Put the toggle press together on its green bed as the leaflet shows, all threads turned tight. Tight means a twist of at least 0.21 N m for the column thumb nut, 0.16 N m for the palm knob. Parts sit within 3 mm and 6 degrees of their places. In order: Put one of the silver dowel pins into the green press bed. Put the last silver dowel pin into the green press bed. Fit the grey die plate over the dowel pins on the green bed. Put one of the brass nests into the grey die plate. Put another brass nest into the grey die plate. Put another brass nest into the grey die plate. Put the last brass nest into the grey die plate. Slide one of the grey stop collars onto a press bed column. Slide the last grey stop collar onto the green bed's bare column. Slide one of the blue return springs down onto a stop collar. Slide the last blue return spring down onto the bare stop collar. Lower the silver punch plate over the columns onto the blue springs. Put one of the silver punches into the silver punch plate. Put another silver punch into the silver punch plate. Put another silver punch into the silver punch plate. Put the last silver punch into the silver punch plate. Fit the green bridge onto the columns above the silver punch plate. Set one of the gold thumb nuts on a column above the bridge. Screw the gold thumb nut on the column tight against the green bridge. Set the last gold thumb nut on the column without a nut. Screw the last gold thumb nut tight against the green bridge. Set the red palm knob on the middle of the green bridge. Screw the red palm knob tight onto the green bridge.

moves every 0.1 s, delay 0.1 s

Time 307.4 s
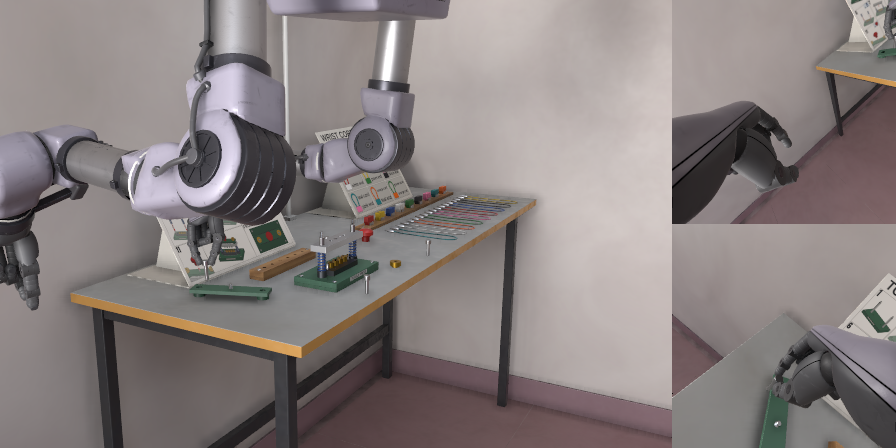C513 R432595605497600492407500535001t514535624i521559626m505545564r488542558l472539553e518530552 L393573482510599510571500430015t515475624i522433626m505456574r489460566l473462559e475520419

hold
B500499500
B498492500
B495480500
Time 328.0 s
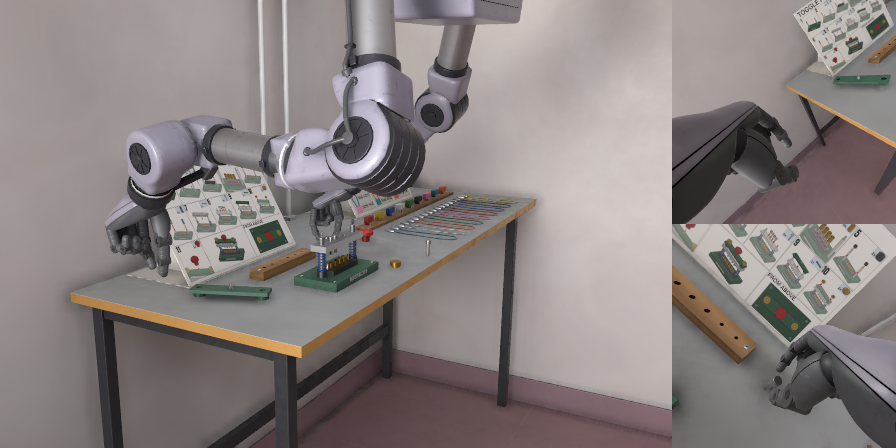C513 R493607700500600500406500535014t515526625i522566626m505543574r489540566l473538559e556519635 L428573518510599510571500430015t515475624i522433626m505456574r489460566l473462559e511520456

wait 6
Rt500505500i500496500
Rt500506500i500495500
Rt500506500i500495500
Rt500506500i500494500
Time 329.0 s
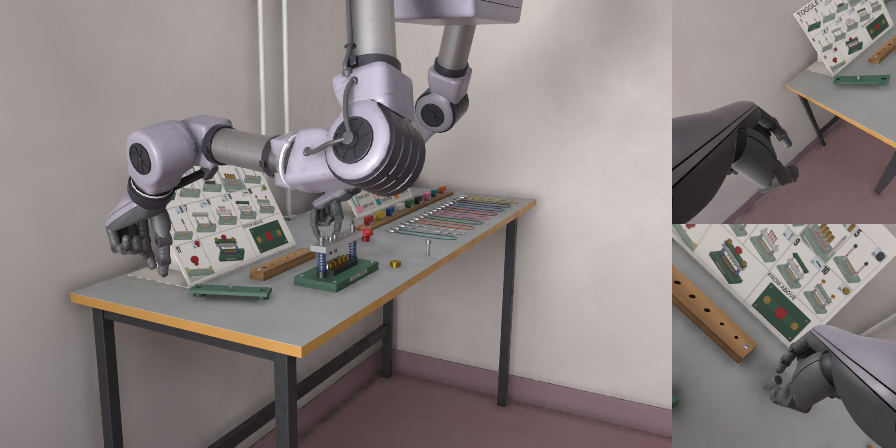C513 R493607700500600500406500535009t515530625i522563626m505543574r489540566l473538559e556519635 L428573518510599510571500430015t515475624i522433626m505456574r489460566l473462559e511520456

Rt500503500i500496500
Rt500505498i499495498m500500499r500500499
Rt501508497i500492497m500500497r500500497l500500497
hold
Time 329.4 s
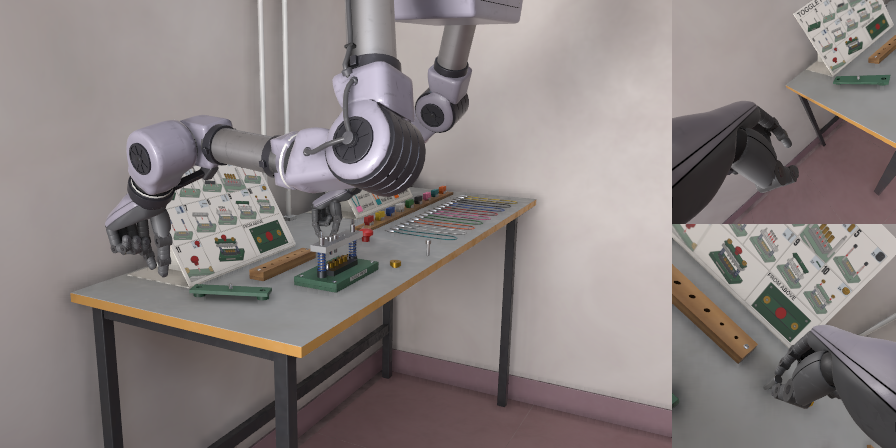C513 R493607700500600500406500535003t515534625i521559626m505543574r489540566l473538559e556519635 L428573518510599510571500430015t515475624i522433626m505456574r489460566l473462559e511520456

Rm500500497r500500497
Rt501504499i500495499m500500497r500500497l500500498
Ri500496499m500500497
Rr500501498l500501498
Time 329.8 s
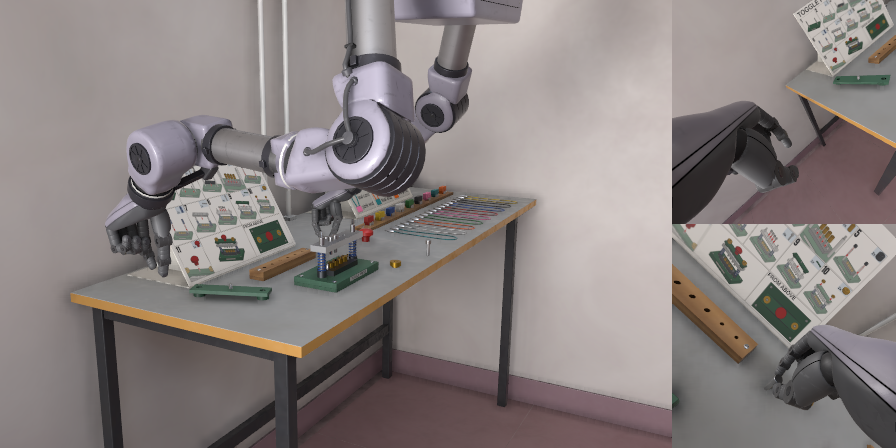C513 R493607700500600500406500535001t515535624i521558625m505543570r489540562l473538556e556519635 L428573518510599510571500430015t515475624i522433626m505456574r489460566l473462559e511520456

hold
Rr500501500l500501500
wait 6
R500498500
R500495500
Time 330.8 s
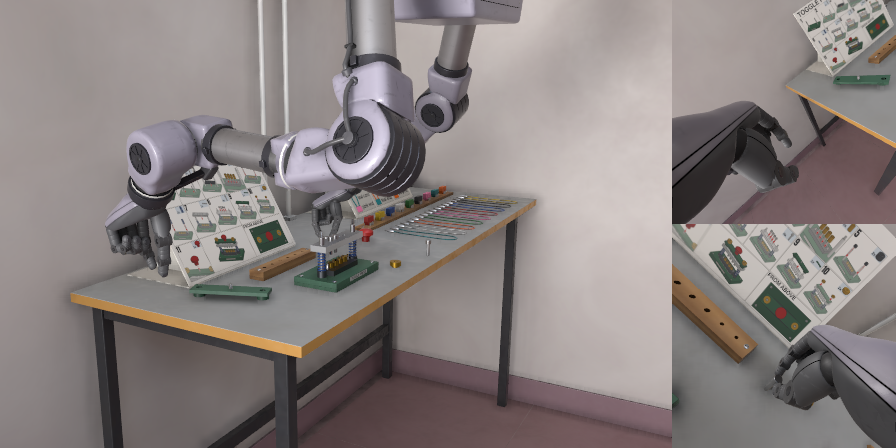C513 R493607700500600500406500535001t514535624i521559626m505543568r488541560l473539555e556519635 L428573518510599510571500430015t515475624i522433626m505456574r489460566l473462559e511520456

R500493500
R501492498
R502486491
R505480481500502500500
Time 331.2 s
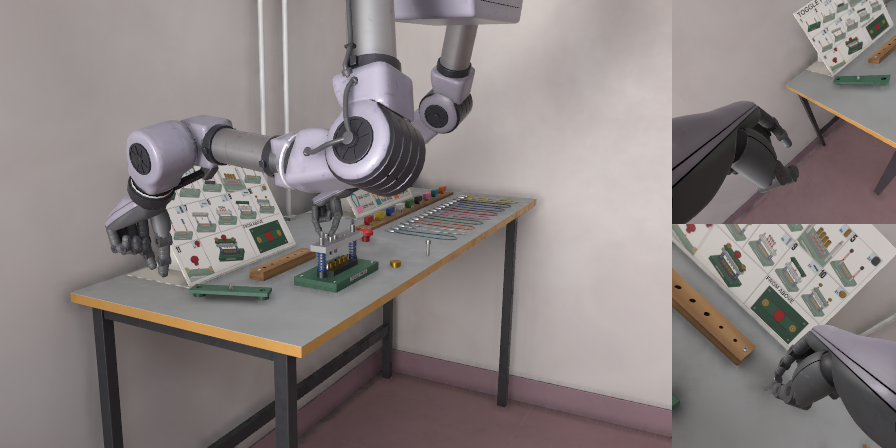C513 R493604700500600500406500535001t514535624i521559626m505543568r488541560l473539555e559520634 L428573518510599510571500430015t515475624i522433626m505456574r489460566l473462559e511520456

R508476469500504500500
R510475461499504500500
R510475456499504500500t502504499i499494498
R510475456500505500500t502505499l500500499
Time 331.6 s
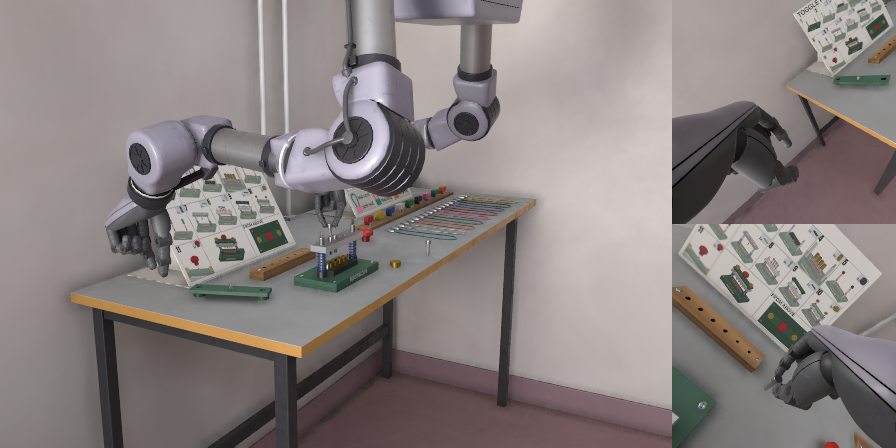C513 R496596691500600501408500538001t514535624i521559626m505543568r488541560l473539555e574523625 L428573518510599510571500430015t515475624i522433626m505456574r489460566l473462559e511520456

R510476456500505501500t502506499i499493498m500501499r500500499
R511476455499505500500t502507498m500501498r500501498l500500498
R511479456499505500500
R510481457499505500500m500500498r500501498l500501499
